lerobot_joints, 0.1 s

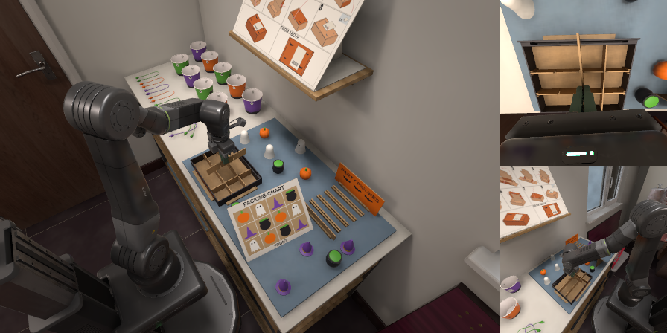R joints -35 23 96 0 61 32, 436 184 106, 0 0 -100, 6 -100 0, 2. Torso joints 373. Base. Camera 184 -447 883, 31 55 -78, 84 -54 -4
{"j1.pos": -35.1, "j2.pos": 23.0, "j3.pos": 96.2, "j4.pos": -0.3, "j5.pos": 60.7, "j6.pos": 31.6, "grip.pos": 2, "t1.pos": 372.7, "forward.pos": 0.0, "left.pos": 0.0, "turn_left.pos": 0.0}

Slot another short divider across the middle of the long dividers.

{"j1.pos": -37.1, "j2.pos": 22.8, "j3.pos": 98.1, "j4.pos": -0.3, "j5.pos": 59.0, "j6.pos": 36.8, "grip.pos": 0, "t1.pos": 372.7, "forward.pos": 0.0, "left.pos": 0.0, "turn_left.pos": 0.0}
